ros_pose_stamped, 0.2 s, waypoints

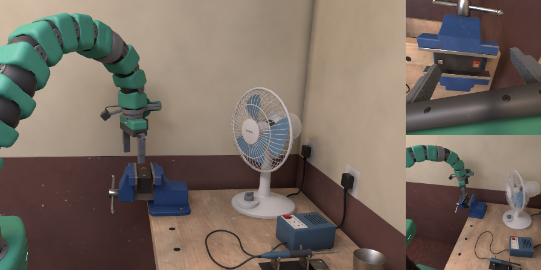R 385 514 1050, 3 4 -100, -35 94 3, 110. Camera 348 -849 1465, 18 95 -25, 98 -17 4
pose: {position: {x: 0.3852, y: 0.5138, z: 1.0499}, orientation: {x: -0.179, y: 0.983, z: 0.018, w: 0.017}}
gripper: {position: 0.1100}

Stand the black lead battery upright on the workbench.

pose: {position: {x: 0.4120, y: 0.4927, z: 1.0499}, orientation: {x: -0.034, y: 0.999, z: 0.003, w: 0.003}}
